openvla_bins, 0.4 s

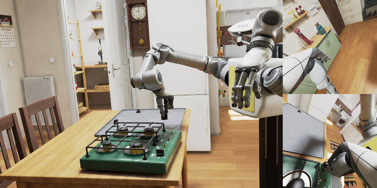R 120 104 1496, 8 98 19, 59 -20 78, 0, tips 17 39 134, 18 61 135, 7 49 68, -11 46 60. L 306 13 843, 8 98 18, 69 -19 70, 104, tips 9 10 133, 25 -112 135, 6 -113 135, -11 -113 131. Base. Camera 539, -8 -98 -18

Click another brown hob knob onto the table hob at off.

152 160 108 125 75 118 1 128 128 128 128 128 128 128 128 128 128 128 128 128 128 128 128 128 128 255 128 128 128 128 128 128 128 128 128 128 128 128 128 128 128
